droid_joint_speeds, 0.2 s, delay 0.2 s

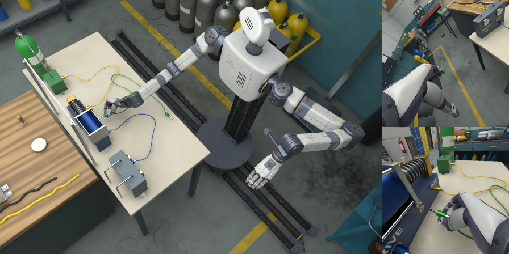R joints 30 23 -19 80 -16 -77 117, 689 -393 53, 64 1 -77, 0 -100 -1, 4, tips 19 34 124, 15 61 125, 7 45 62, -10 43 55, -22 42 51. L joints 82 103 -61 128 87 -72 28, 400 419 318, 0 0 -100, -100 0 0, 96, tips 15 12 123, 21 -106 124, 4 -106 125, -13 -107 122, -28 -104 102. Torso joints 758. Base. Camera 965 511 1567, -34 -32 -88, -76 65 6

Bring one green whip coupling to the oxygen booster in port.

[0.02, -0.02, -0.01, -0.04, -0.01, 0.01, 0.01, 1.00, 0.000, 0.000, 0.000, 0.000, 0.000, 0.000, 0.000, 0.000, 0.000, 0.000, 0.000, 0.000, 0.000, 0.000, 0.000, 0.00, -0.01, 0.00, -0.01, 0.00, 0.00, 0.00, 0.00, 0.000, 0.000, 0.000, 0.000, 0.000, 0.000, 0.000, 0.000, 0.000, 0.000, 0.000, 0.000, 0.000, 0.000, 0.000, 0.001, 0.000, 0.000, 0.00]
